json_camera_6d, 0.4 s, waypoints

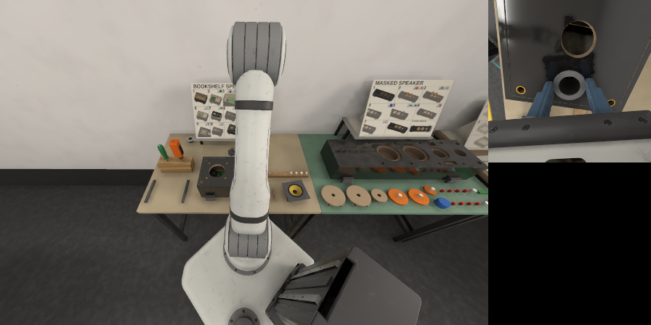R 30 34 831, 0 62 78, -26 -76 60, 45. Base. Head -45 51. Camera 806, 0 -63 -78
{"arm": {"position": [0.030, 0.034, 0.831], "rotation": [-0.967, 0.202, -0.155, -0.255, -0.755, 0.604], "gripper": 0.045}, "base": [0.000, 0.000, 0.000], "head": [-0.780, 0.892]}

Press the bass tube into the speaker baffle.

{"arm": {"position": [0.030, 0.033, 0.829], "rotation": [-0.964, 0.209, -0.162, -0.264, -0.757, 0.598], "gripper": 0.035}, "base": [0.000, 0.000, 0.000], "head": [-0.779, 0.892]}
